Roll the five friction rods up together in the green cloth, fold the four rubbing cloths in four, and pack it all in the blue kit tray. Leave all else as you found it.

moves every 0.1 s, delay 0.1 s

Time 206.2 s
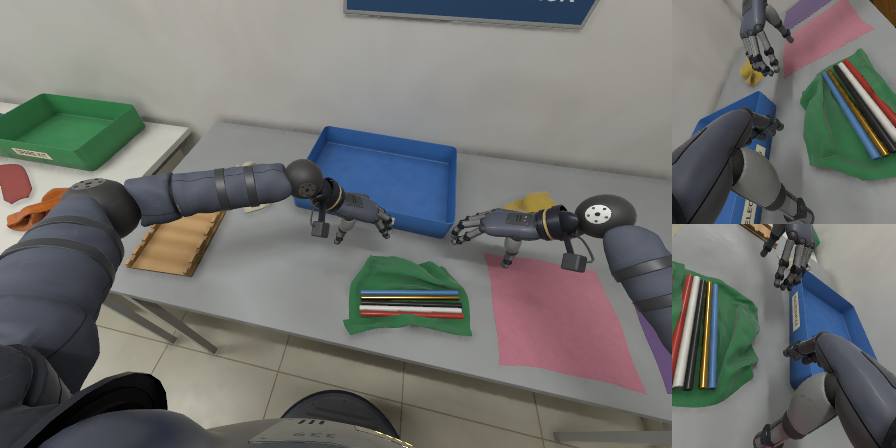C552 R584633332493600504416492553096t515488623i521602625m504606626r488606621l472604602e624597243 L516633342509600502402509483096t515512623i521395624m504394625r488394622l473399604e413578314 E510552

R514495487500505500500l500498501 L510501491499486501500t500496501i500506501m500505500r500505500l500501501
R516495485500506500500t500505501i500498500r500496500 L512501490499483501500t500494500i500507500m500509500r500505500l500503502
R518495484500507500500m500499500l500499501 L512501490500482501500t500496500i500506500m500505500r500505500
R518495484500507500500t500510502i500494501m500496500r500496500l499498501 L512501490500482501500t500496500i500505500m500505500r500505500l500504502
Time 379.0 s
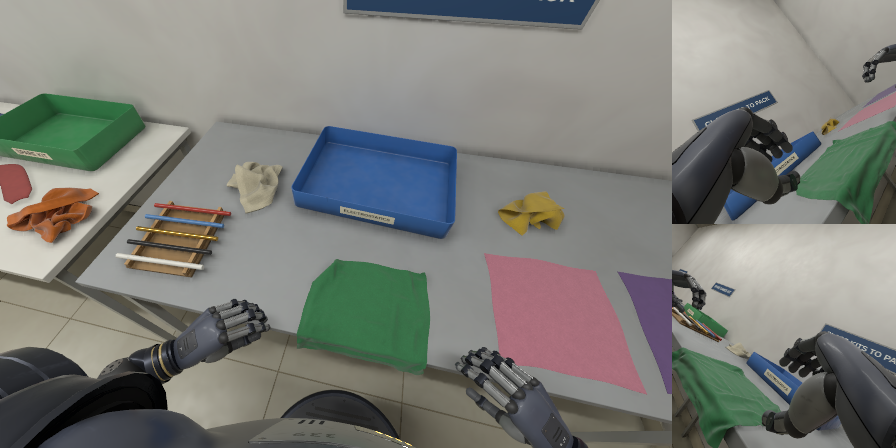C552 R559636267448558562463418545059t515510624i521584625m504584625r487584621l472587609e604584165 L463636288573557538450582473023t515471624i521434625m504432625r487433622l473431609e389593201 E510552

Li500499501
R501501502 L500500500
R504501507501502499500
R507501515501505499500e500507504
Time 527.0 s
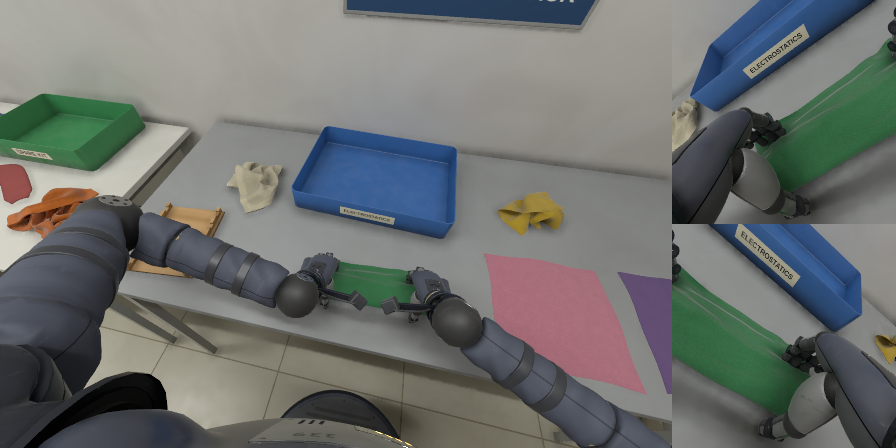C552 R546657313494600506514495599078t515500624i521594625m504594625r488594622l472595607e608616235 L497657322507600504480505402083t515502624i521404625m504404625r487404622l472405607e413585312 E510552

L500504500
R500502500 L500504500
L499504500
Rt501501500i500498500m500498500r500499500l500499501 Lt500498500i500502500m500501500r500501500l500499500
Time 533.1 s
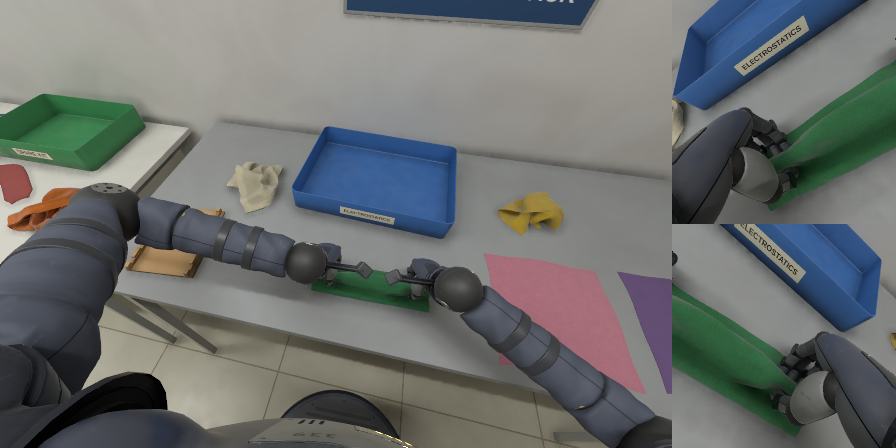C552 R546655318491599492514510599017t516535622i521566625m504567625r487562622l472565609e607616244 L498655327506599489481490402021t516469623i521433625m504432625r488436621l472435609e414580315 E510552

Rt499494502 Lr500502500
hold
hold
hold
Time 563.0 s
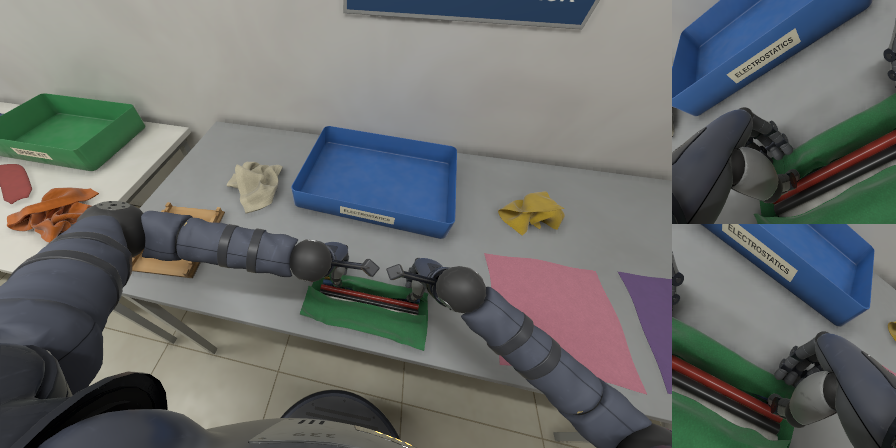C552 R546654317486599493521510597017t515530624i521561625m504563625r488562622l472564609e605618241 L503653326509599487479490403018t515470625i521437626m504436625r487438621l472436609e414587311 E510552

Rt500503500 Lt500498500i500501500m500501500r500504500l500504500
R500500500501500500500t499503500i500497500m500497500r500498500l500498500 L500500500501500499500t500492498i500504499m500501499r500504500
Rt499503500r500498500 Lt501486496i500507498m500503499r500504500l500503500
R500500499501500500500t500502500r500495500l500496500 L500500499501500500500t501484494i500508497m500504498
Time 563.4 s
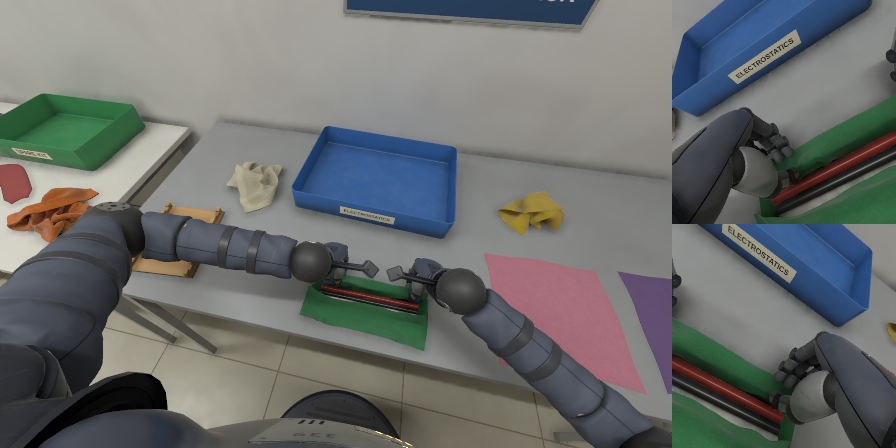C552 R546653317486599494521509597009t515534624i521558625m504558625r488559622l472561609e605618240 L503653327510599489479491403008t515463623i521442625m504439625r487443621l472441609e413587311 E510552

Rt501507498i500495498m500497499r500494500l500494500 L500500499501500500500t501489496i500506498l500502500
R500500500501500499500t500504500i500495500m500495500 L500500499501500500500m500502500r500501500
R500500500t500502501r500494500l501495500 L500500500501500500500
R500500500501500500500t500501501i500497500m500496500r500494500l501495500 L500500500501500500500i499505498m500502500r500501500l500501500
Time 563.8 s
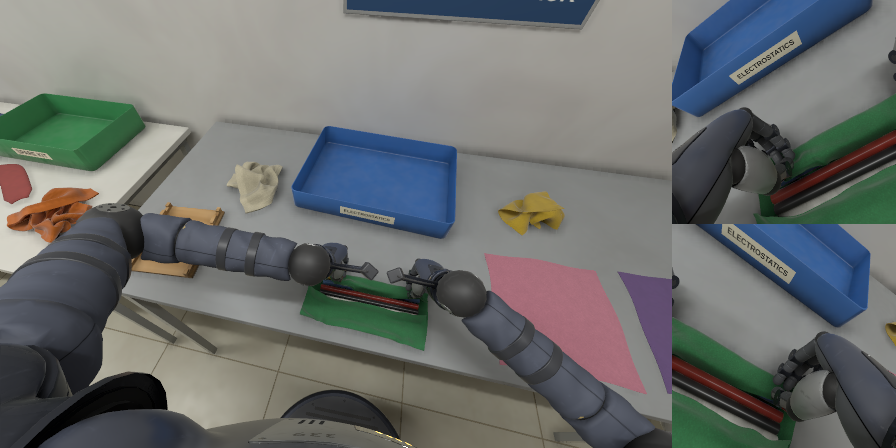C552 R546654317486599495521508598000t515539624i521554625m504554625r488553622l472555609e605618240 L503653326510599490479492402000t515454621i521445624m504443624r487445621l472443609e413588311 E510552

Rt500503500i500495499m500495500l500495500 Lt501494498i499506498r500501500l500501500
Rt500505500m500495500 Lr500501500l500501500
Ri500496499m500495500l500498500 Lt500505504i500501502m500502502r500505500l500505500
Rt500506500i500496499
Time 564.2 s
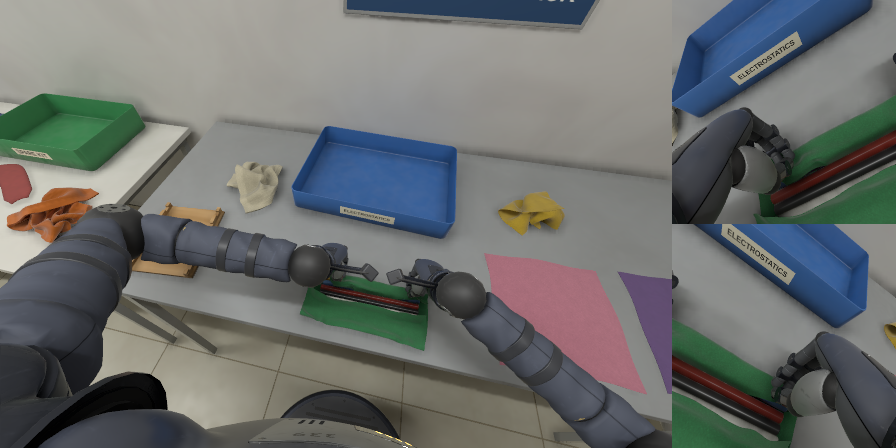C552 R546654318486599496521507598000t515540625i521551625m504548625r488547622l472550609e605618240 L503654326510599491479493402000t515454621i521445624m504444624r487446622l472444609e413588311 E510552

Rt500507499 Lt500502502i500504500m500503501r500505500l500505500
Ri499498499 Lt500497501i500507499m500505500r500504500l500504500
Rt501513495i499494498m501497498 Lt500495500m500505500
Rt502519492i499490496m501495497 Li500506499m500505500
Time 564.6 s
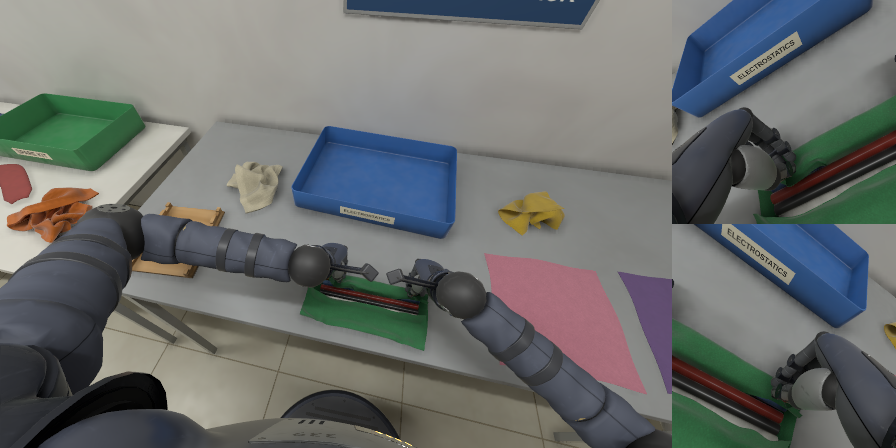C552 R546653317486599496521507598000t515541626i521551626m504547626r488547622l472549609e605618240 L503653326510599491479493402000t515458625i521448626m504448625r487452622l472450609e413588311 E510552

Rt502519492 Lt501494498m500501499
Lt501487495i499508497m500503498
Lt502480493i499511496m501504498
Lt503480493m501505498
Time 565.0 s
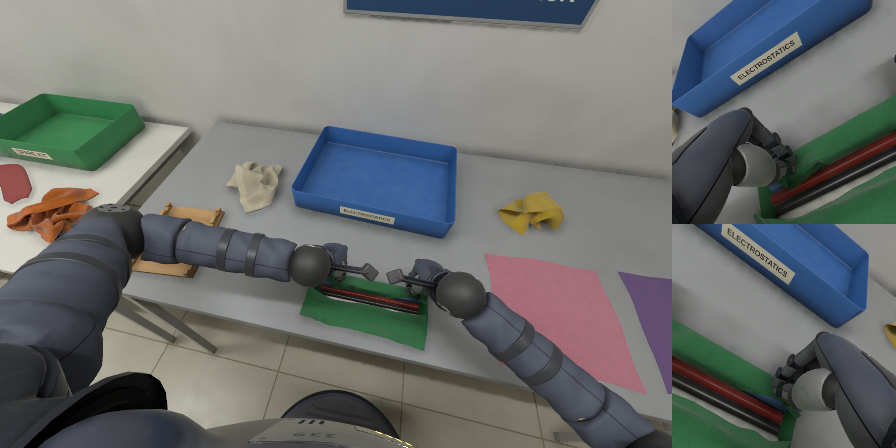C552 R546654317486599496521507598000t515544624i522551626m504547625r488547622l472549609e605618240 L503653326510599491479493402000t514457625i521450625m504450625r487453622l472451609e413588311 E510552

Lt503480493
hold
L500501500
R500501500 L500502500
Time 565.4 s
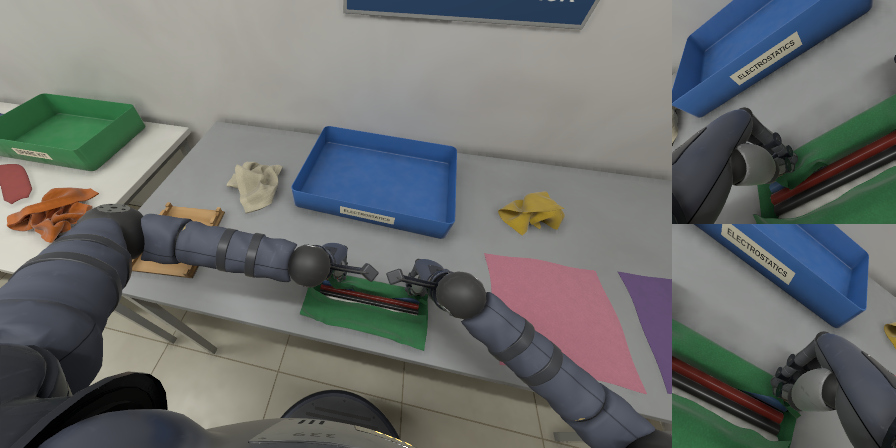C552 R546654317486599496521507598000t515544624i522551626m504547625r488547622l472549609e605618240 L503654327510599491479493402000t514456625i523450626m504451625r487453622l472451609e413588311 E510552

R500502500 L500503499t503480492i497512495m500506497
R499503500 L500503499
hold
R500502500 L500503500
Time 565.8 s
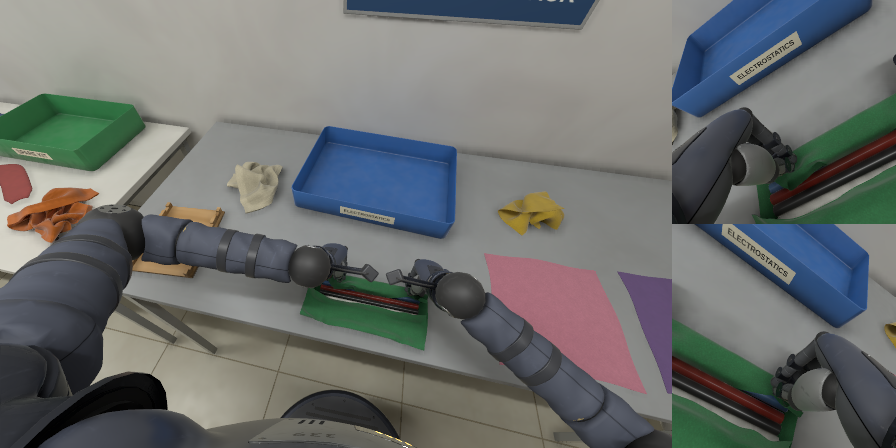C552 R545654318486599496521507598000t515544624i522551626m504546625r488547622l472549609e605618240 L503654327510599491479493402000t514456625i521449626m504452625r487453622l472451609e413588311 E510552

hold
hold
R500502498 L499503498
R500502497 L499503497
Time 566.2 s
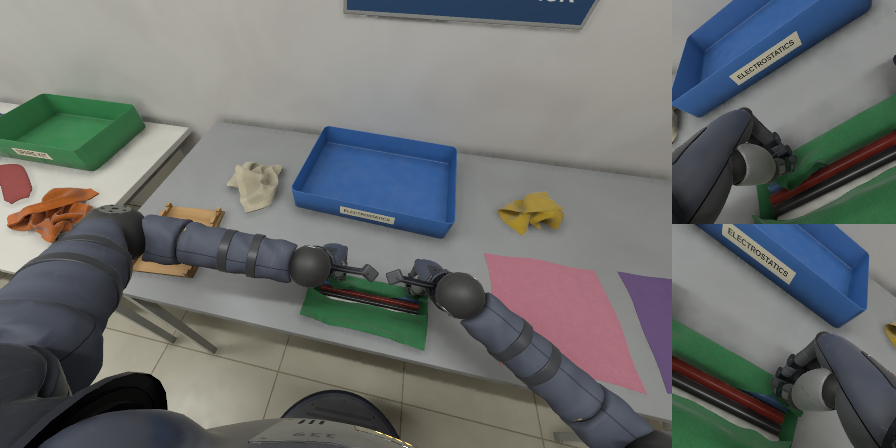C552 R546654317486599496521507598000t515544624i522551626m504546624r488547622l472549609e605618240 L503654326510599491479493402000t514456625i521449626m504452624r487453622l472451609e413588311 E510552

R499502496 L499502496
R499501495 L499502496
R499501495 L499502496
R499502495 L499502496
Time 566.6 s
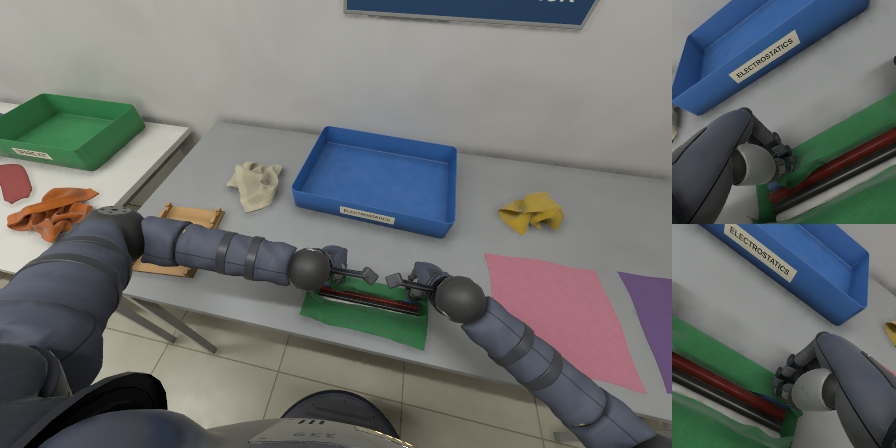C552 R545654315486599496521507598000t515544624i522551626m504547625r488547622l472549609e605618238 L503654325510599491479493402000t514456625i521449626m504452624r487453622l472451609e413589310 E510552

R499502495 L499502496
R499502495 L498502495
R499502495 L498502495
R499503495 L499502496
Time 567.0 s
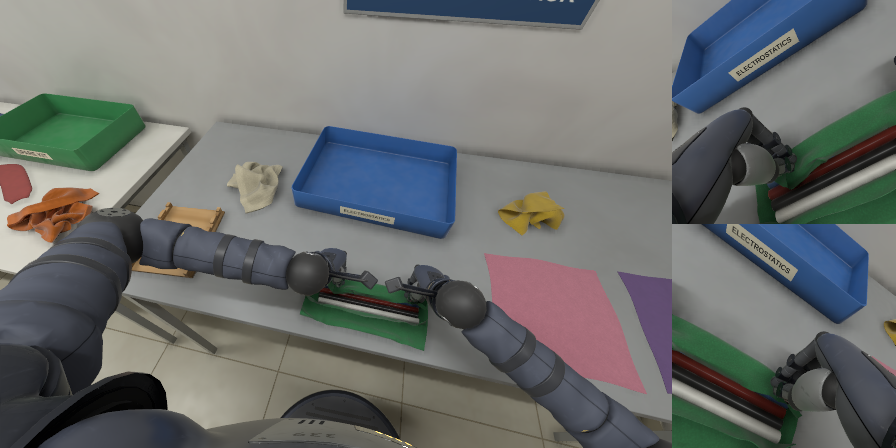C552 R545654314486599496521507598000t515545624i522551626m504547625r488547622l472549609e605618237 L502654323510599491479493402000t514455625i521449626m504451625r487453622l472451609e413589310 E510552

R499502495 L499502496
R499502495 L499503496
R499502495t502512495i498492497m500496498 L499503496
R499501495t501506498i498495498m500497499 L498502495
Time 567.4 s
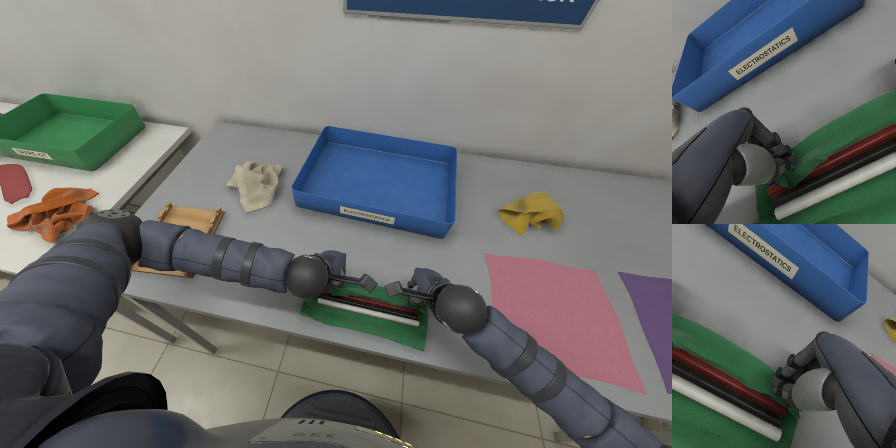C552 R544654312486599496521507598000t515545624i522551626m504547625r488547622l472549609e606618236 L502654321510599491479493402000t514456625i521449626m504452624r487453622l472451609e412590309 E510552

R499502495t501507497i499494498 L498502495
R499502495t501509497 L499502495
R499502495t502511496i499493497 L499502496
R499502495t502512496i499492497m501497499 L499502496
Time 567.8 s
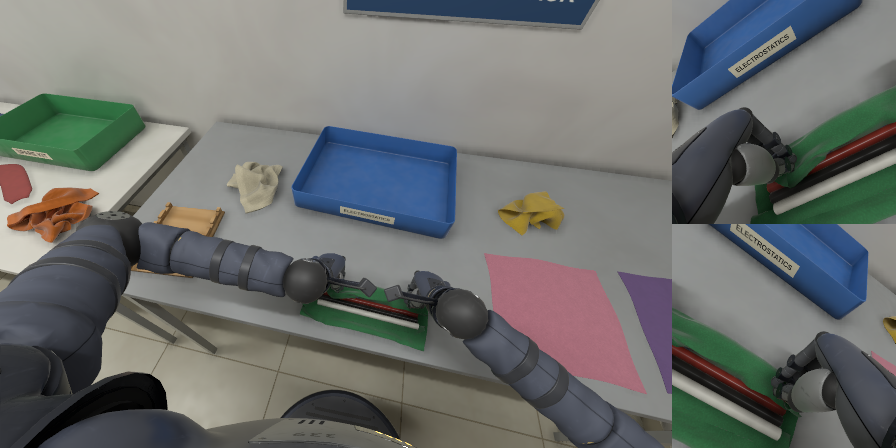C552 R544654310486599496521507598000t515544624i521551626m504546625r488547622l472549609e606618235 L502654319510599491479493402000t514456625i521449626m504452624r487453622l472451609e412590309 E510552

R499502495t502513495 L499502496
R499502495t502514495i499491497 L499501496
Rt502515494i498490496m500497498 L499501497
Rt502516494m500496498
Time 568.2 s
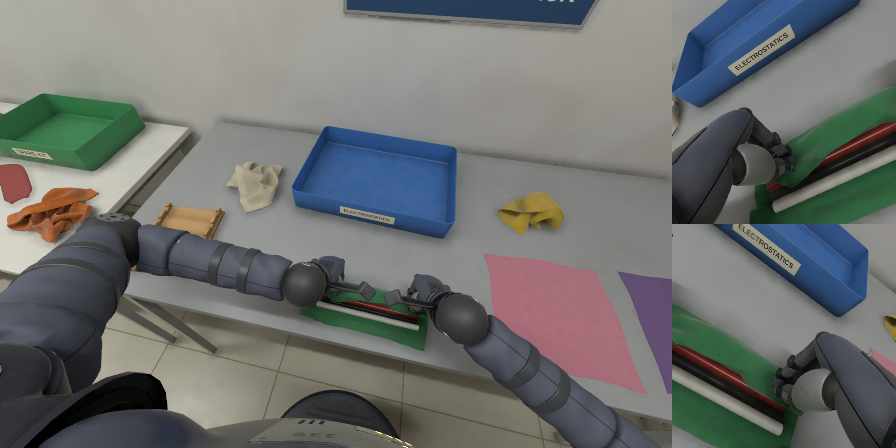C552 R544654308486599496521507598000t515544624i521551626m504546625r488547622l472549609e606618233 L501654318510599491479493402000t514455625i521449626m504452625r487453622l472451609e412591308 E510552

Rt502517493i499489495
R500501499
hold
hold
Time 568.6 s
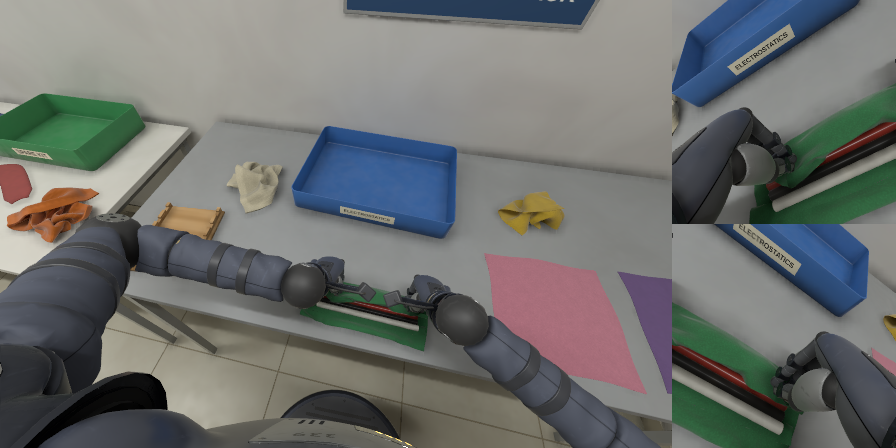C552 R544654308486599496521507598000t515545624i522551626m504546625r488547622l472549609e606618233 L501654318510599491479493402000t514455625i521449626m504452625r487453622l472451609e412591308 E510552

hold
hold
hold
L500502500
R500502500
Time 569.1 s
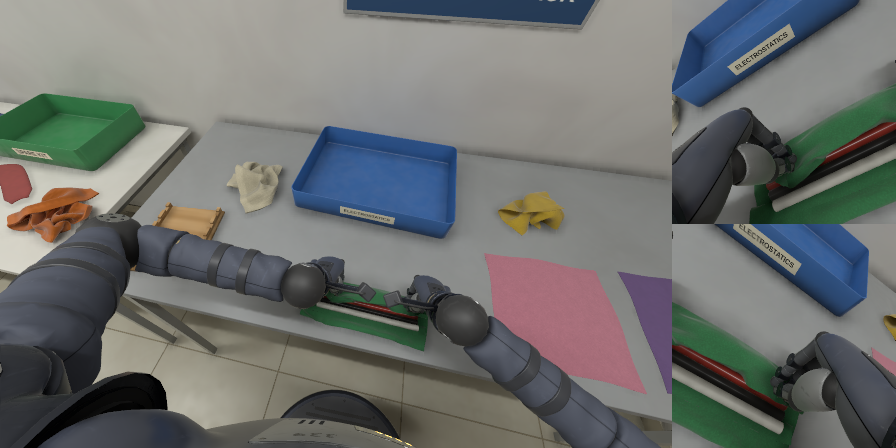C552 R544654308486599496521507598000t515545624i522551626m504546625r488547622l472549609e606618233 L501654318510599491479493402000t514456625i521449626m504452625r487453622l472451609e412591308 E510552

hold
hold
R500503502 L501503502
R501503504 L501503504
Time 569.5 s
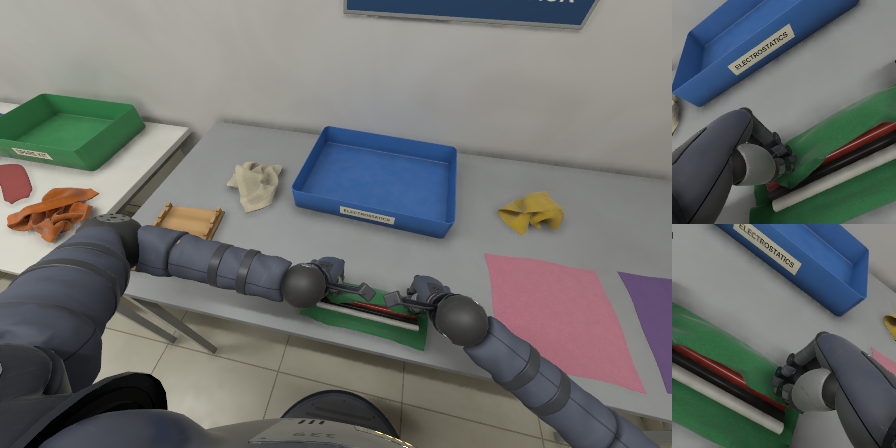C552 R544654308486599496521507598000t515545624i522551626m504546625r488547622l472549609e606618233 L501654318510599491479493402000t514456625i521449626m504452624r487453622l472451609e412591308 E510552

R501502505 L501502504
R501503505 L501502505
R501503505 L501503505
R501502505 L501503505
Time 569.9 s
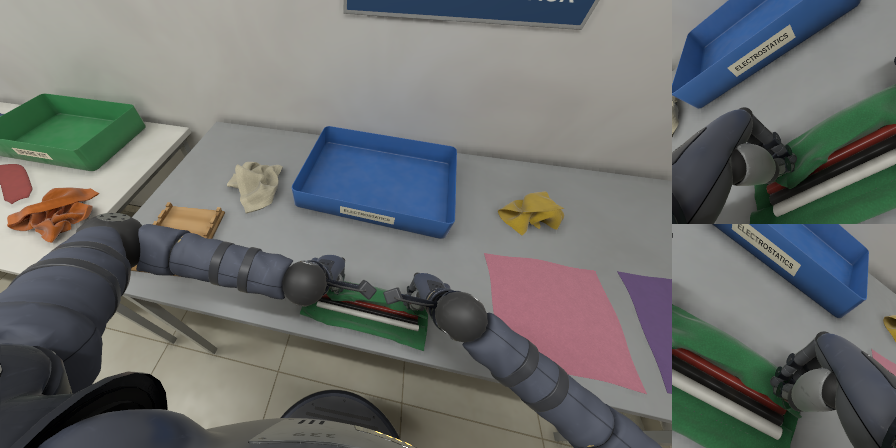C552 R544654310486599496521507598000t515545624i523551626m504545624r488546622l472549609e606618235 L502654319510599491479493402000t514456625i521449626m504453624r487453622l472451609e412591309 E510552

R501502505 L501503505
R501502505 L501502505
R501503505 L501502504
R501502505 L501503504
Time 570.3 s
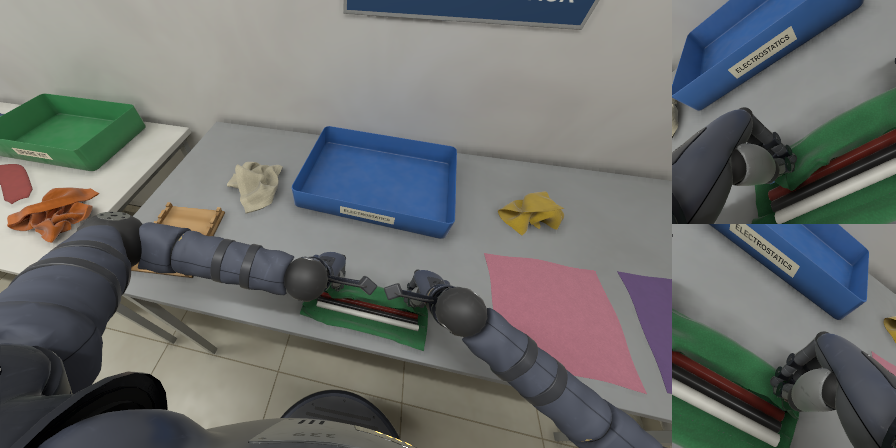C552 R544654311486599496521507598000t515545624i523551626m504545624r488547622l472549609e605618236 L502654321510599491479493402000t514455625i521449626m504453624r487454621l472451609e412590309 E510552

R501502505 L501503505
R500502505 L501502505
R501502505 L501502505
R501502505i498490496 L501503504
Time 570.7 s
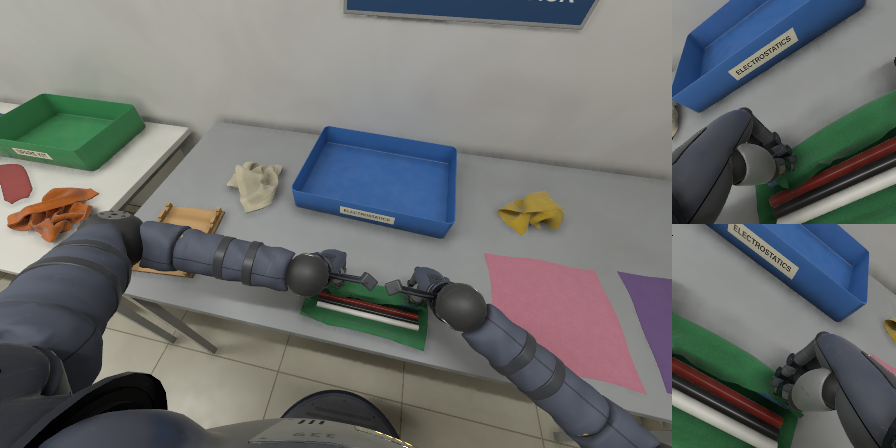C552 R545654313486599496521507598000t515545624i522550625m504546625r488547622l472549609e605618237 L503654323510599491479493402000t514455625i521449626m504452624r487453622l472451609e413590309 E510552

R501502505 L500503504
R501502505 L500502504
R501502505 L501502505
R501502505 L501502505
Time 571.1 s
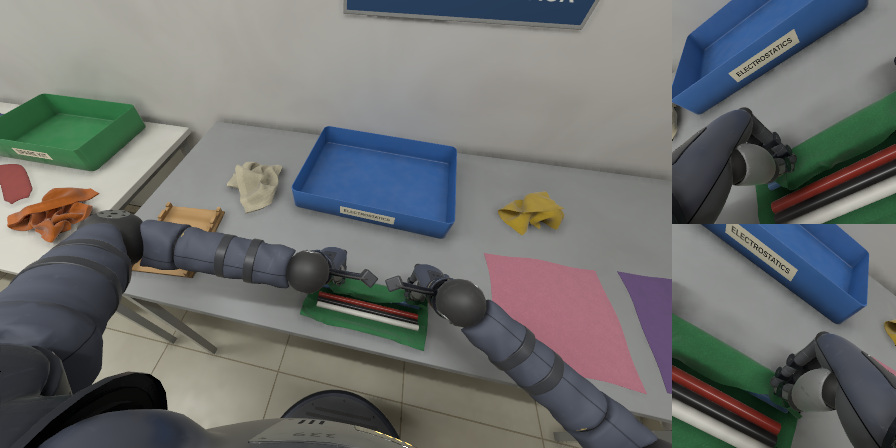C552 R545654315486599496521507598000t515545624i523551626m504546625r488547622l472549609e605618238 L503654325510599491479493402000t514455625i521449626m504452624r487453622l472451609e413590310 E510552

R501502505 L501503504
R501502505 L501502504
R501502505 L501502505
R501502506 L501502505
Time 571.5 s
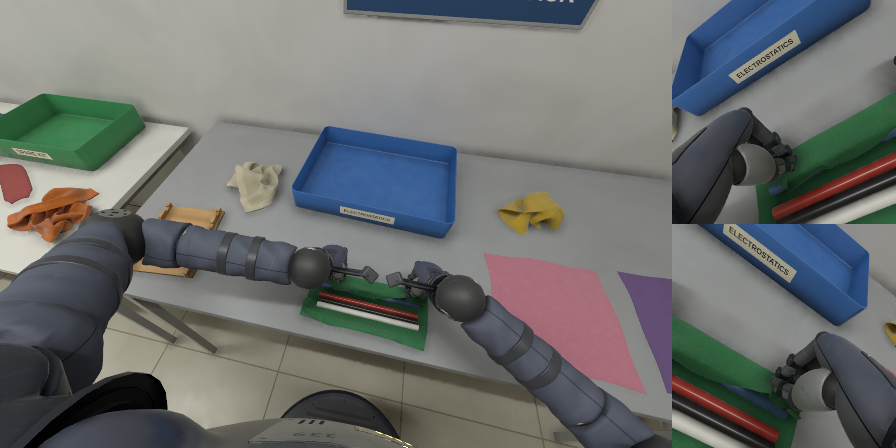C551 R546654317486599496521507598000t515545624i523551626m504545624r488546622l472549609e605618239 L503654326510599491479493402000t514455625i521449626m504453624r487453622l472451609e413590310 E510552

R501502506 L501503505
R501503505 L501503505
R501503505 L501503505
R501502505 L501503505
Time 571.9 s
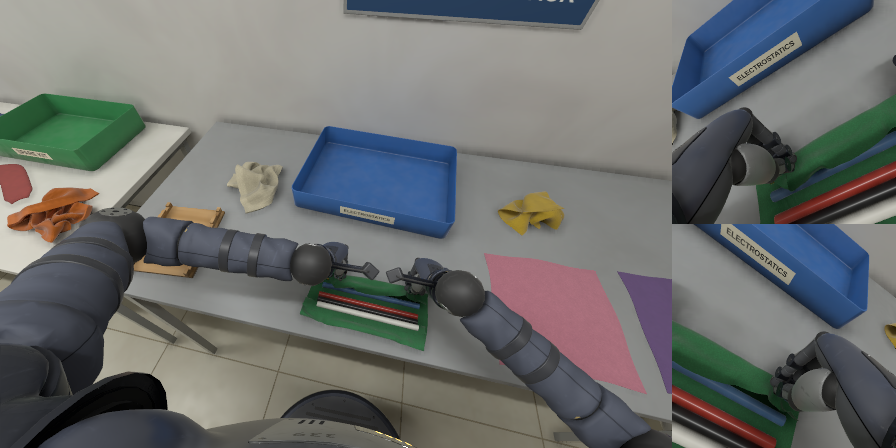C551 R546654319486599496521507598000t515545624i523551626m504544624r488547622l472549609e604618241 L504654328510599491479493402000t514455625i521449626m504453624r487454621l472451609e414589310 E510552

R501502505 L501503504
R501502505 L500503504
R501502505 L500503504
R500501505 L501503504
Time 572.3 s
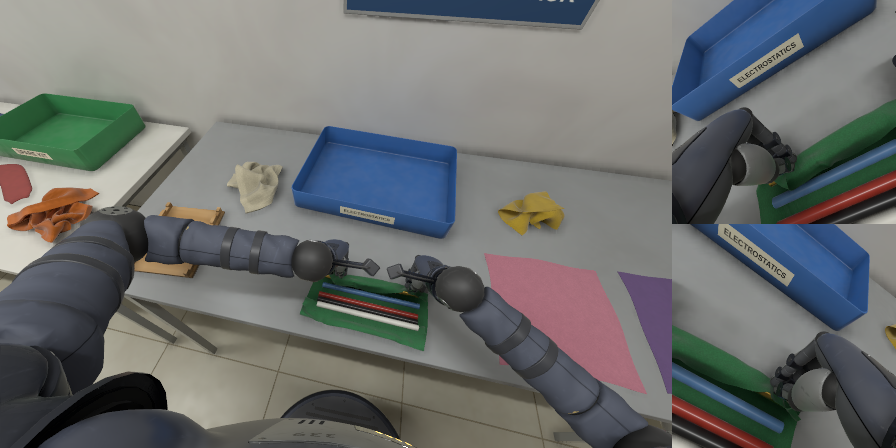C552 R546655321486599496521507598000t515546624i523551626m504546625r488547622l472549609e604618241 L504654330510599491479493402000t514455625i521449626m504453624r487453622l472451609e414589311 E510552

R500500503t502512495i498491496m501497498 L500503503
Rt501507498i498494498m500498499
Rt501506498i498494498
Rm500498499 L500502500
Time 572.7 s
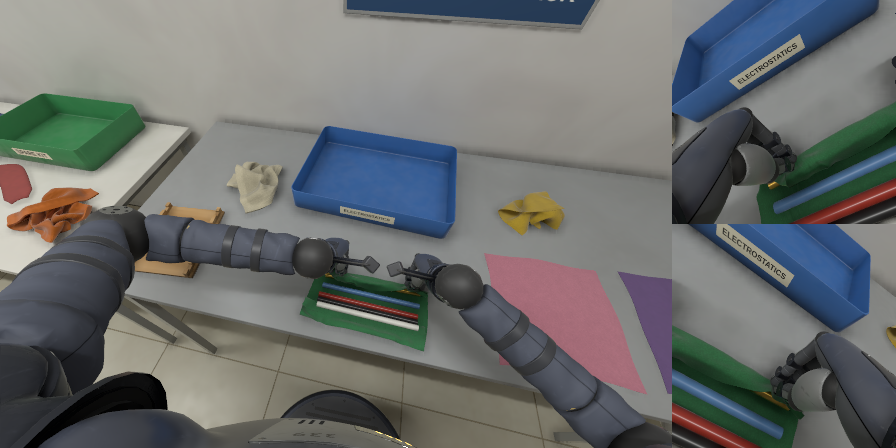C552 R547655322486599496521507598000t515545624i522552626m504546625r488547622l472549609e604618242 L504654331510599491479493402000t514455625i521449626m504452625r487453622l472451609e414589310 E510552

Rt501508497
hold
Rt501509497i499492497
Rt501511496i498491497m501497499
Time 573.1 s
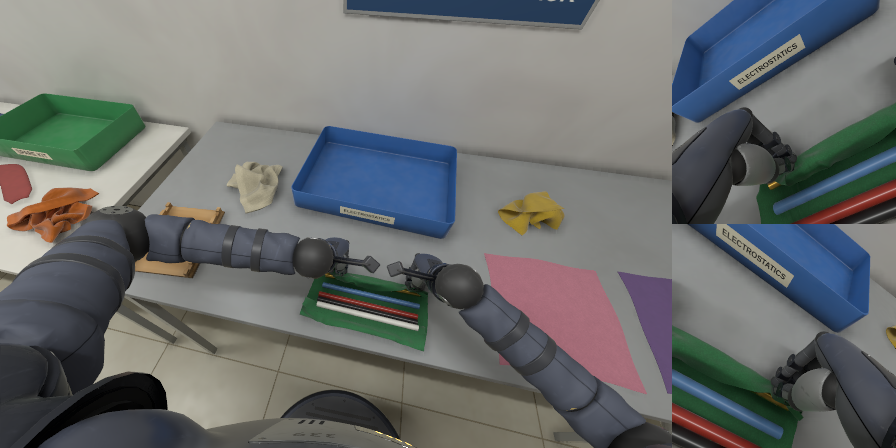C552 R547655322486599496521507598000t515545624i522552626m504546625r488547622l472549609e604618242 L504654331510599491479493402000t514455625i521449626m504452625r487453622l472451609e414589311 E510552

Rt501507497i499493497m500498499
Rt501506498m500498499
hold
Rt501510497i499494498
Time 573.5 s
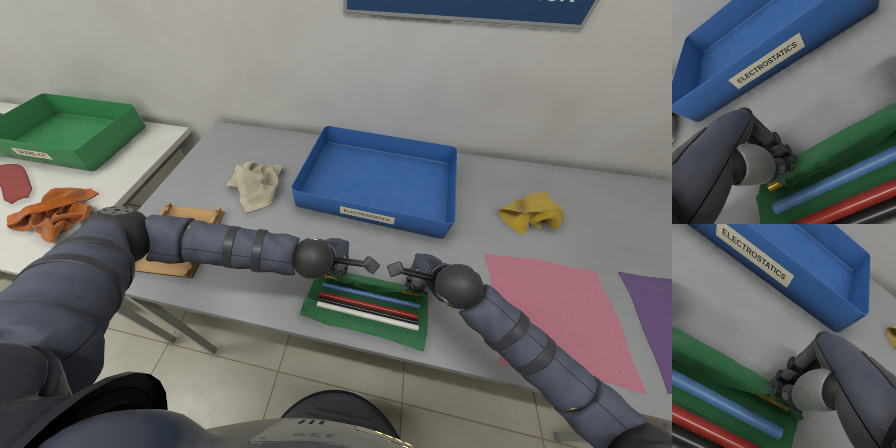C552 R547655322486599496521507598000t514543624i522550625m504546625r488547622l472549609e604618242 L504655331510599491479493402000t514455625i521449626m504452625r487453622l472451609e414589310 E510552

Rt502513496i499494498m501498499 Lt502483494i499512495m500504499
Rt502514495i498492497m501497498 Lt502489496i499510496m500503499
Rt502515494 Lt502490497i499509497m501502499
Rt502516494i498489496m500496498 Lt502489497m501502499
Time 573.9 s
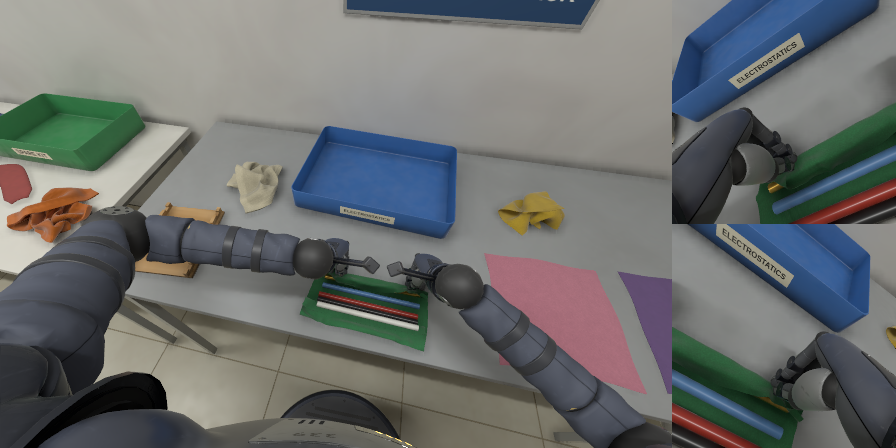C552 R547655322486599496521507598000t515545624i521552626m504546625r488547622l472549609e604618242 L504655331510599491479493402000t514455625i522449626m503452625r487453622l472451609e414589310 E510552

Rt502517493i499488495 Lt501490497
hold
hold
hold
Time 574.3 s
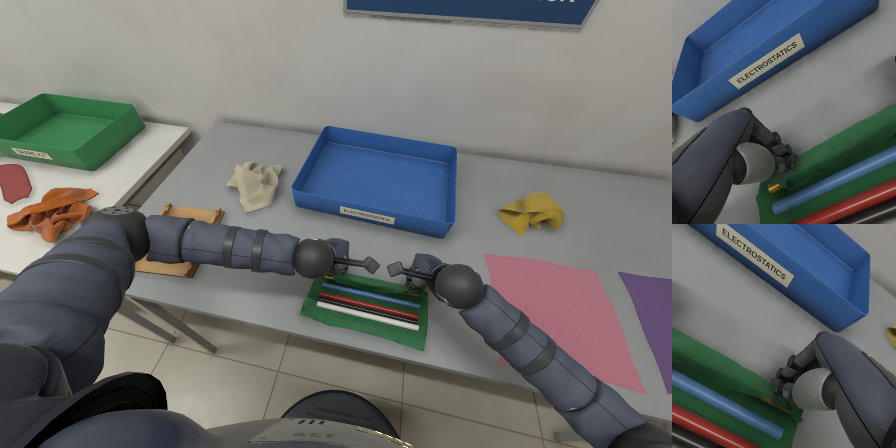C552 R547655322486599496521507598000t514546624i521552626m504546625r488547622l472549609e604618242 L504655331510599491479493402000t514456625i522449626m504452625r487453622l472451609e414589310 E510552

hold
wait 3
R500498500501500500500 L500498500501500500500
R500496500t502511495i499490496m501498498r500501500l500501500 L499497499t501492497i499507497m500501499r500499500l500499500
R500495499502500499500t501500499i499499499m500505500r500507500l499507500 L499496499502500499500t501501499i499500499m500495500r500493500l500495500
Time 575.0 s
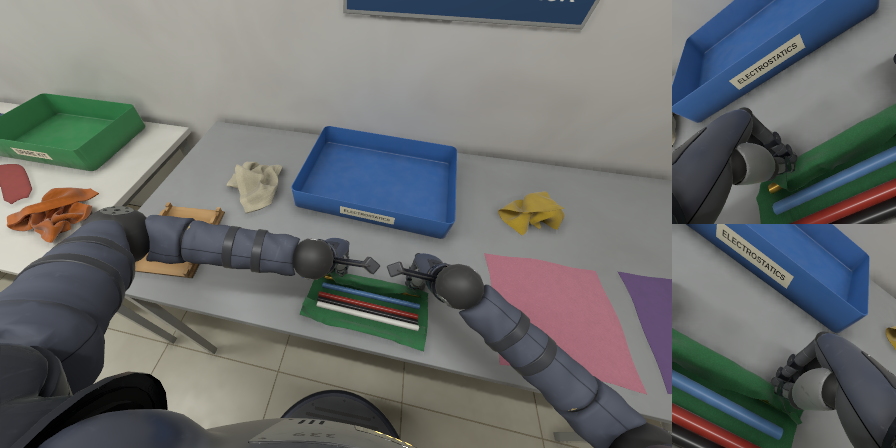C552 R546654322486599497521506598000t514546624i522553626m504546625r488547622l472549609e604618241 L504654331510599492479494402000t514456625i522449626m504452625r487453622l472451609e414589310 E510552

R499496499502500499500t501495500i499500499m500507500r500506500l500506500 L499497499m500497500r500495500l500496500
R499498498502500499500t500488501i500509501m500509501r500508500l500511500 L499498498501500500500t500510500i500490501m500492500r500490500l500488500
R499499497t500494501i500501499m500506501r500504500l501504500 L500499498502500500500t500505500i500498500m500495501r500496500l500495500
R500499496502500500500t500490500i500507499m500509500r500508500l501507500 L500499497t500510500i500492500m500490501r500491500l500492500
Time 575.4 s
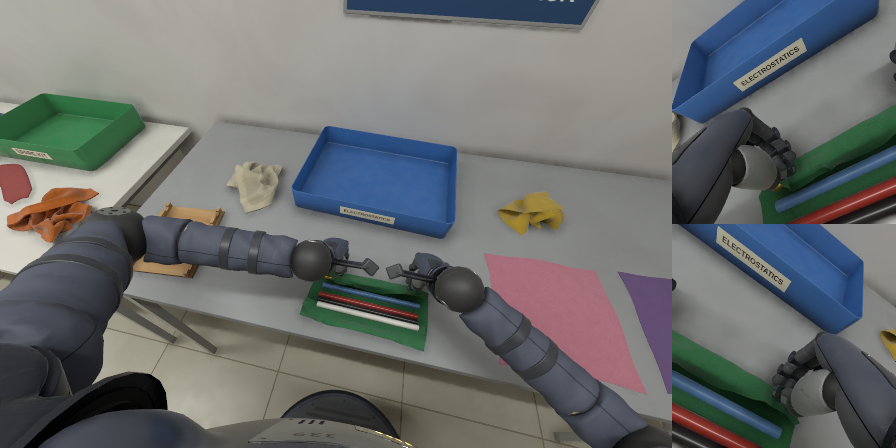C552 R546653321488599499521503598004t515537624i521558626m504555626r488556622l472559609e604618241 L504653330511599494479497402004t515462625i521442626m504445625r487444621l472441609e413589310 E510552

R499499495t500497500i500501499m500504500r500504500l500503500 L499499496501500499500t500503500i500499499m500497500r500497500l501498500
R499499495501500500500t500492500i500508500m500508500r500508500l500508500 L499500496502500499500t500508500i500493500m500492500r500492500l500492500
R499500495501500499500t500496500i500504500m500504500r500504500l500504500 L499500497502500500500t500502500i500498500m500497500r500497500l500497500
R499502497502500499500t500494500i500505500m500505500r500506500l500505500 L500501498t501506500i500494500m500494500r500494500l500494500
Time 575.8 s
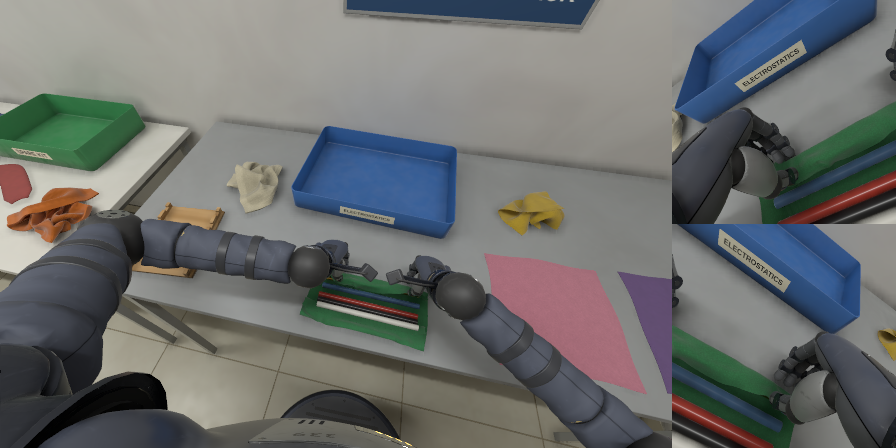C552 R546652319488599502521501598018t515530624i521563625m504563625r488564622l472566609e605618239 L504653329512599497479499402017t514469625i521437626m504437626r487437621l472435609e413590309 E510552

R500503499i500503500m500503500r500503500 L500503499501500500500
R500504500 L500504500t500503500
R500505500 L500505500
R500505500 L500505500
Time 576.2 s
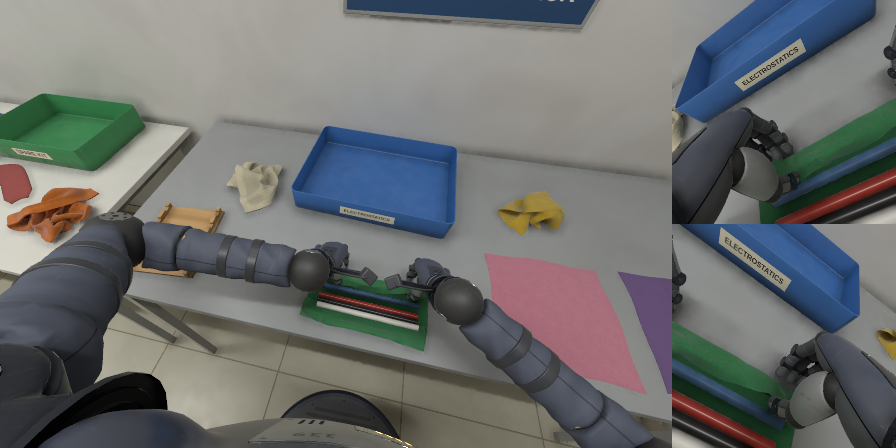C552 R546654319488599503521500598024t515527624i521566625m504566625r488567622l472568609e604619237 L504654329512599498479500402024t515472625i521434626m504434625r487433621l472432609e413591309 E510552

R500505500 L500505500
R500505500 L500505500
R500505500 L500505500
L500503500
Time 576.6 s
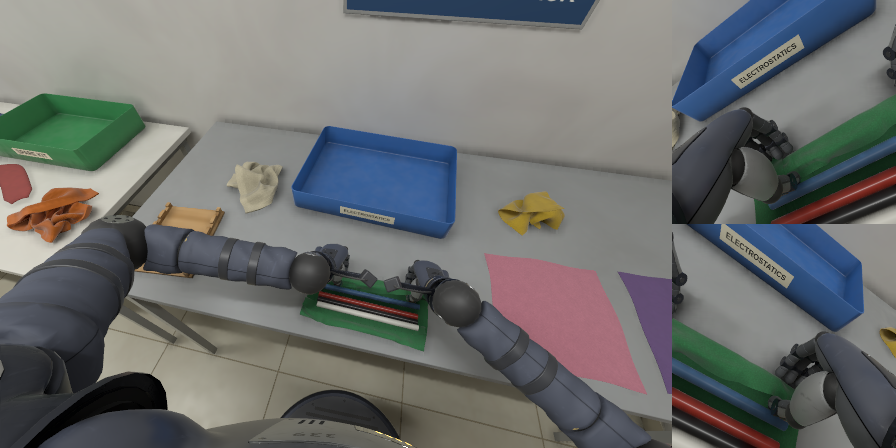C552 R546656319488599503521500598024t515527624i521566625m504566625r488567622l472568609e604619237 L504657329511599498479500402024t515472625i521433626m504434625r487433621l472432609e413592308 E510552

hold
hold
R500500499t501504500i500499500m500499500r500494500l500495500 Lt500495499i500503499m500501500r500506500l500506500
Rt501511498i500495499m500497499 Lt501487497i499506498m500503499
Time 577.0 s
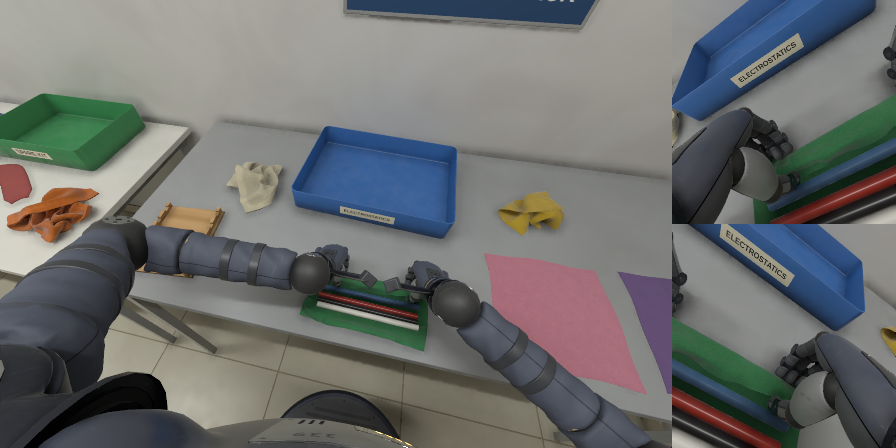C552 R546656319488599503521500598023t515528624i521566625m504566625r488565622l472567609e604619237 L504657329511599498479500402022t515472624i521434625m504434625r487434622l472433609e413592308 E510552

Rt502518495i499491498m500495498l500496500 L500500499t502481494i499510497m500504498
Rt502518494i499490497m500494498r500498500l500497500 Lt502483494i499508498m500504499r500502500
Rr500498500 Lt501490497i500505499
R500501499t500504499i500496499m500498500l500498500 Lt500496499i500503500m500501500
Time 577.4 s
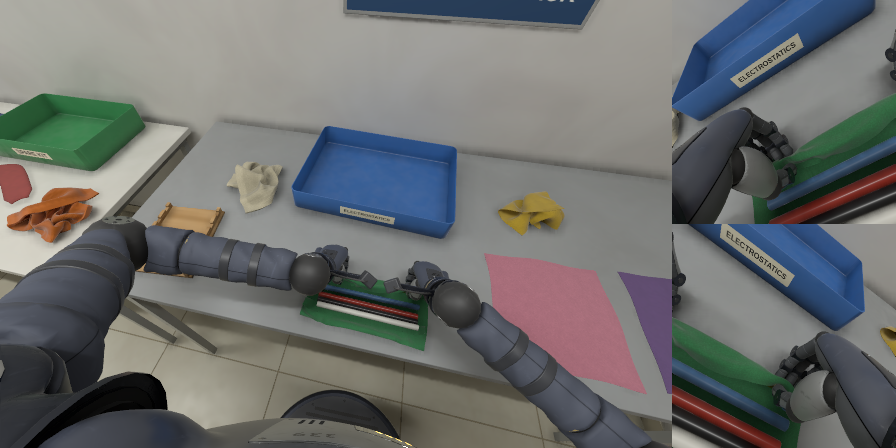C552 R546656319488599503521499598003t517542621i520560624m504561624r487561622l472562609e604619237 L504657329512599498479500402009t516462622i521438624m504437624r487437622l472437609e413592308 E510552

Rt499497501i501500500m500499500r500497499 L499501500499500499500t500500501i500501500r501503499l500501500
Rt499495502i500500501m500500501l500498500 Li500502500m500501500r501504499l500502500
Rt499496502 L499501500500500500500t500498499
Rt499498501r500498500 L500501500t500495498i500503499m500502500r500504500l500502500
